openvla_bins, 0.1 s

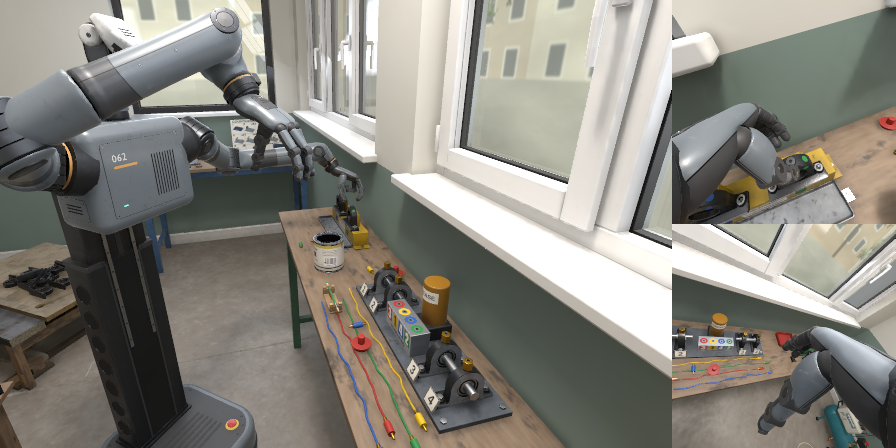R -104 -106 717, 1 93 38, 89 16 -42, 96, tips 17 -13 122, 29 106 123, 6 107 125, -18 107 121. L 62 -104 1509, 11 99 -2, -97 11 -23, 38, tips 17 -19 123, 26 -74 125, 6 -74 125, -13 -40 67. Base. Camera 651, -1 -93 -38

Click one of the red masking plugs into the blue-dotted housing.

128 128 128 128 128 128 255 128 128 128 128 128 128 128 128 128 128 128 128 128 128 128 128 128 128 102 128 128 128 128 128 128 128 128 128 128 128 128 128 128 128
